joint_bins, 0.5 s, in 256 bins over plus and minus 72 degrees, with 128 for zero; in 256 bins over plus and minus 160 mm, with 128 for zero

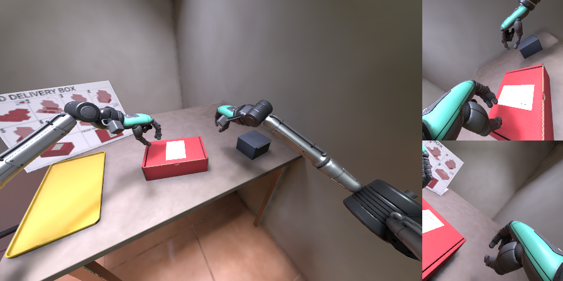R joints 63 42 -43 99 39 -54 27, 670 -148 976, 41 13 -90, 86 27 43, 6, tips 15 31 124, 16 62 125, 6 44 74, -10 40 66, -21 39 60. L joints 70 41 -47 89 76 -58 -12, 636 116 958, 18 -19 -97, -67 70 -26, 26, tips 15 -26 125, 23 -67 126, 7 -67 126, -10 -40 66, -21 -39 60. Torso joints 206. Base. Head -10 26. Camera 167 -16 1271, 80 -16 -58, -17 -98 3

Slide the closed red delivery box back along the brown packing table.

112 135 129 156 114 123 145 17 128 128 128 128 128 128 128 128 128 128 128 128 128 128 128 106 151 132 174 85 140 186 69 128 128 128 128 128 128 128 128 128 128 128 128 128 128 128 128 128 128 128 128 128
